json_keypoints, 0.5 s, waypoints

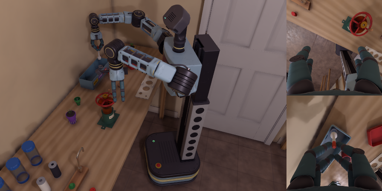R 533 -433 1034, 0 -1 -100, -99 -11 0, 6, tips 19 -12 131, 19 11 132, -19 7 131, -19 -7 131. L 402 252 1195, 0 0 -100, 0 -100 0, 112, tips 19 66 131, 19 -66 131, -19 -66 131, -19 66 131. Base. Camera 390 1068 1890, -10 -74 -67, -99 13 1
{"right": {"points": [533.7, -432.5, 1153.9, 546.4, -431.7, 1033.9, 520.3, -434.7, 1034.0], "thumb": [18.6, -11.6, 131.3], "index": [18.6, 10.9, 131.6], "middle": [-18.6, 7.1, 130.9], "ring": [-18.6, -7.1, 130.9]}, "left": {"points": [402.3, 252.1, 1315.2, 402.2, 186.2, 1195.2, 402.1, 317.9, 1195.2], "thumb": [18.6, 66.1, 131.0], "index": [18.6, -66.1, 131.0], "middle": [-18.6, -66.1, 131.0], "ring": [-18.6, 66.1, 131.0]}, "base": [0.0, 0.0, 0.000]}

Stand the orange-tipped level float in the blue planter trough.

{"right": {"points": [534.5, -433.5, 1092.7, 543.4, -431.6, 972.6, 523.6, -433.9, 972.8], "thumb": [18.6, -8.1, 130.3], "index": [18.6, 6.5, 130.6], "middle": [-18.6, 5.5, 130.2], "ring": [-18.6, -5.5, 130.2]}, "left": {"points": [402.6, 252.1, 1315.2, 402.4, 186.2, 1195.3, 402.3, 317.9, 1195.1]}}
